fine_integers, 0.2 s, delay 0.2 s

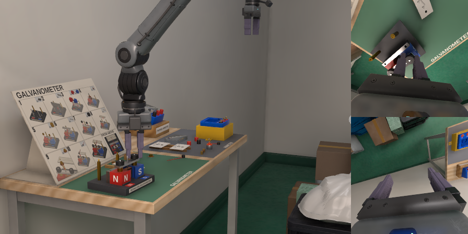R 392 -525 427, 0 0 -100, 0 100 0, 94. L 311 576 91, 0 0 -100, -77 -64 0, 23. Base. Camera -483 1720 452, 49 -85 -18, -87 -50 1
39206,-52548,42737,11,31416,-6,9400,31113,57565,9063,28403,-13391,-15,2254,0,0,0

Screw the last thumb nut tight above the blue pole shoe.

39213,-52544,42739,11,31415,-5,9400,31121,57564,9063,28423,-13365,-14,3754,7,13,-1
